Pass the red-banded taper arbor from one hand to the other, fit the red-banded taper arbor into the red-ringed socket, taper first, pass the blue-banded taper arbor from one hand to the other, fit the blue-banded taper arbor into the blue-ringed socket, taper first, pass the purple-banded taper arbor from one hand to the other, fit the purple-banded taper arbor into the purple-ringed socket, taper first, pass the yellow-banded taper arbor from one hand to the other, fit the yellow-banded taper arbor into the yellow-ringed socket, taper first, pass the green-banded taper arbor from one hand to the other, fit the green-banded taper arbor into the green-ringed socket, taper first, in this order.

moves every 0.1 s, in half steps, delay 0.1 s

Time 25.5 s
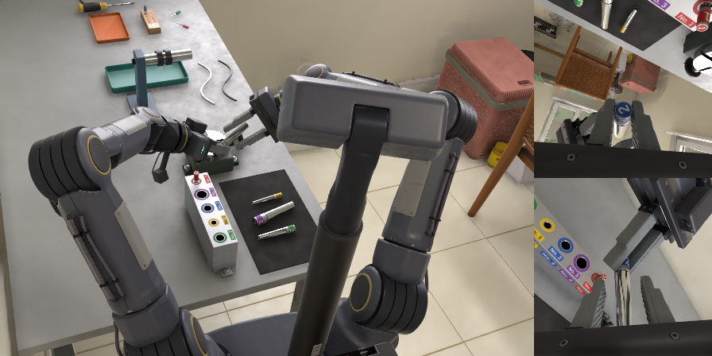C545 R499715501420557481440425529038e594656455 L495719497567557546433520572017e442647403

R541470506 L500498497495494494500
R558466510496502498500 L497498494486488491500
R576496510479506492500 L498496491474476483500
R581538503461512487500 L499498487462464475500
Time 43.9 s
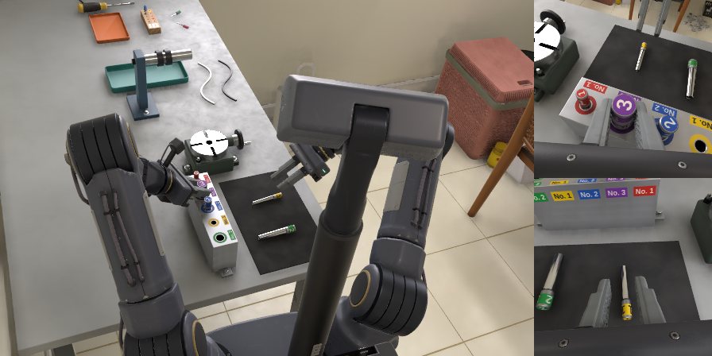C545 R529761512426557465458500591026e595681473 L485749493562562547560500420024e450651416

hold
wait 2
L500512497
L500506497
L500500497
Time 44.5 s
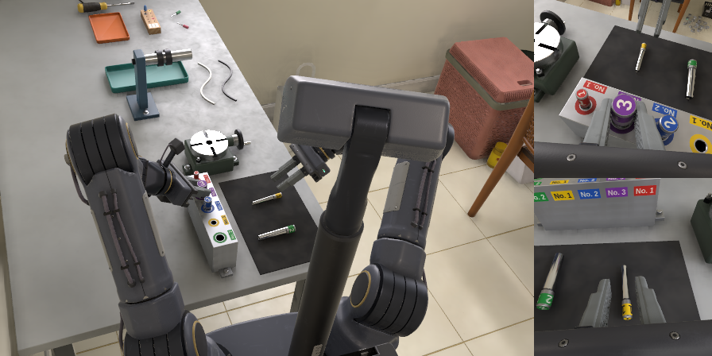C545 R529761512426557465458500591026e595681473 L485749493563562547560500420024e450651416

L500494497
hold
hold
hold
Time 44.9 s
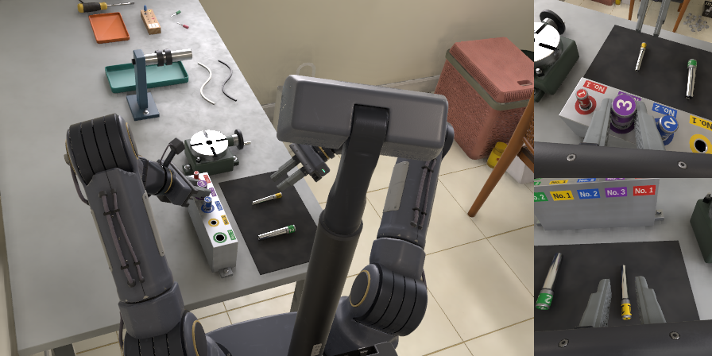C545 R529761513426557465458500591026e595681473 L485749493562562547560500420024e450651416

hold
hold
hold
hold
L500492497
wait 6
R496504496 L500494497500500500510
R488512492 L500496497
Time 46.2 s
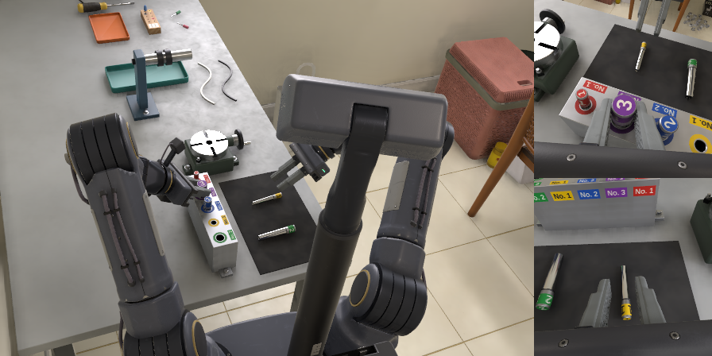C545 R529761513426557465458500591026e595681473 L485749493562563547560500420023e451651416

R478524487500498500500 L500498497
R470534484
R470538484501498499500
R477534486501498499500
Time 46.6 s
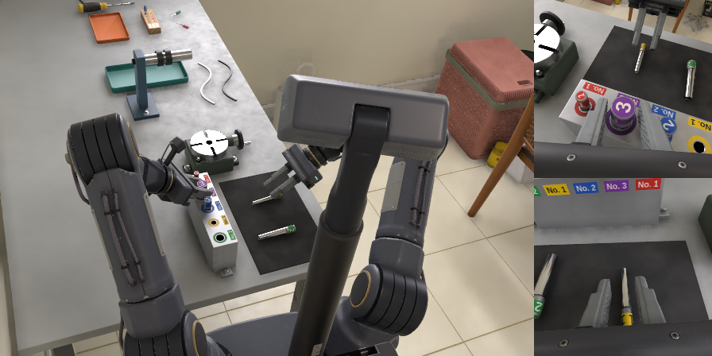C545 R524767510426557465457500590026e593683475 L486748493562563547560500420033e451651416

R486526491
R493518495
R497508497
hold
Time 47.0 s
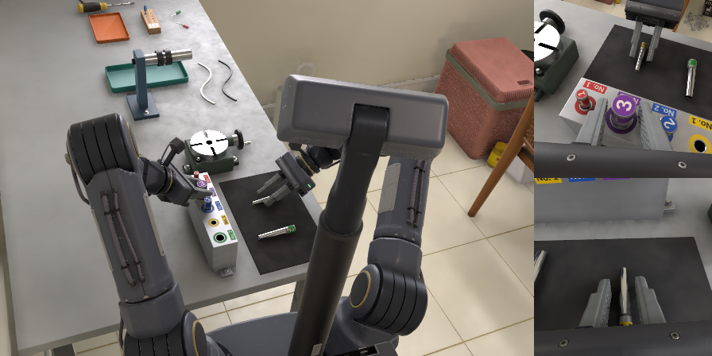C545 R522772509427558464456500590026e591686476 L485749493562563547560500420033e451651416

hold
R501498499500500500474
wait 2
R499498499
hold
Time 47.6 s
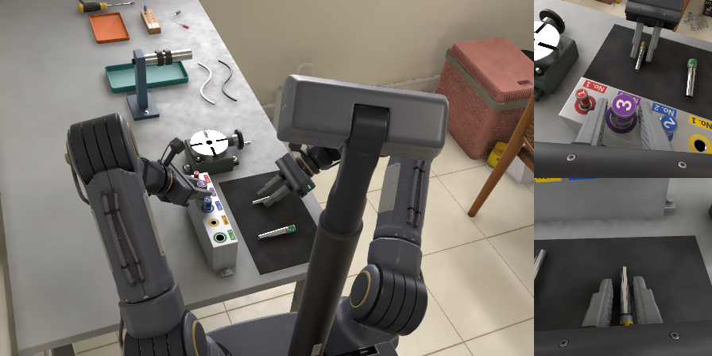C545 R522772509427558464456500590015e591687477 L485749493562563547560500420033e451651416

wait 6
L500500497
hold
hold
hold
R500488497 L499496499
R500474497 L497490497
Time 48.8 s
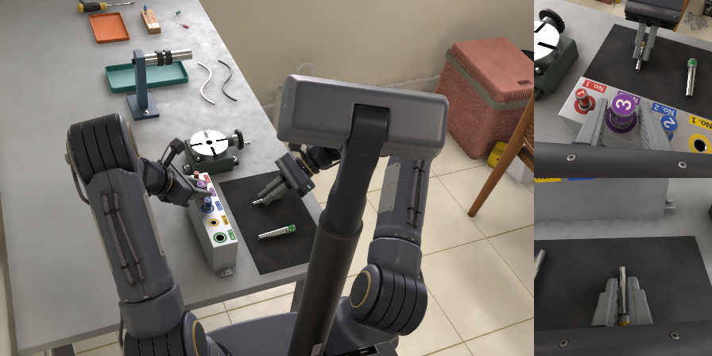C545 R522772509427558464456500590010e591687477 L486749493562563547560500420033e450651416

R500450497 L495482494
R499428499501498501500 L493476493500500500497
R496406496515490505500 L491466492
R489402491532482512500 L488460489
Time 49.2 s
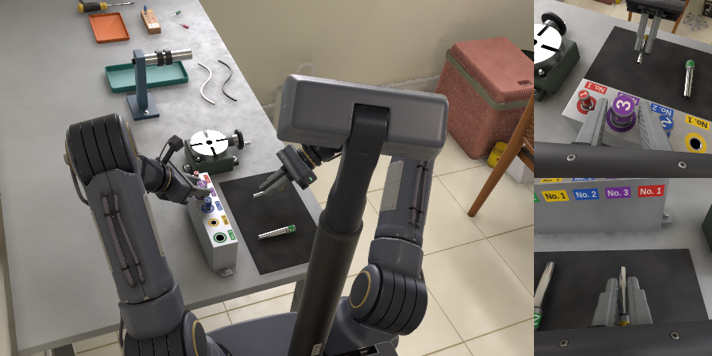C545 R522763509426558464456499590010e592681474 L485746492562563547560500420033e451649414

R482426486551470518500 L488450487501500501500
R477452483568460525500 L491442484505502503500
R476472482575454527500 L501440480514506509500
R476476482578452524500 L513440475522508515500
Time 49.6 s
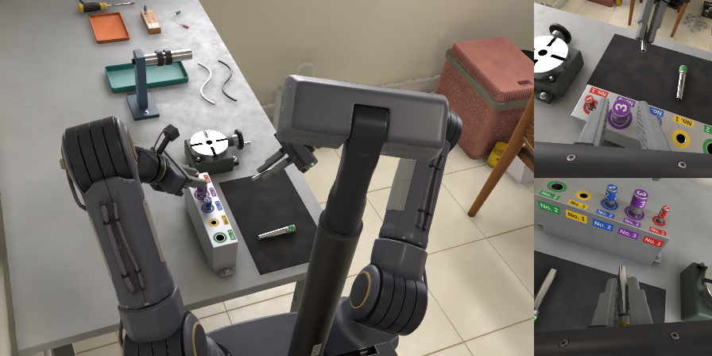C545 R518748507426560470441464572010e595670467 L482736490562563547560502420030e452644406

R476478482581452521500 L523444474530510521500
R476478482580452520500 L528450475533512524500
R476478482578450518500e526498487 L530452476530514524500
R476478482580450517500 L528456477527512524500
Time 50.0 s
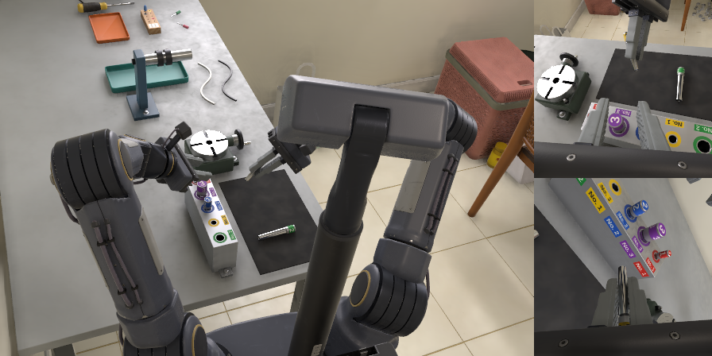C545 R513743503425562479434426517010e600667463 L486724485556561555552526419030e452639392

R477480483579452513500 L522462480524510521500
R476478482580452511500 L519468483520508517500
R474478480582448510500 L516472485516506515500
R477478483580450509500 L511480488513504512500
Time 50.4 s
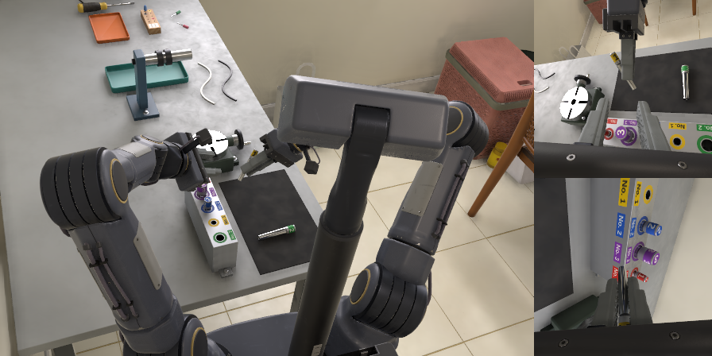C545 R508739499424564488449430450010e605666460 L491716481551559562540548422030e452637381

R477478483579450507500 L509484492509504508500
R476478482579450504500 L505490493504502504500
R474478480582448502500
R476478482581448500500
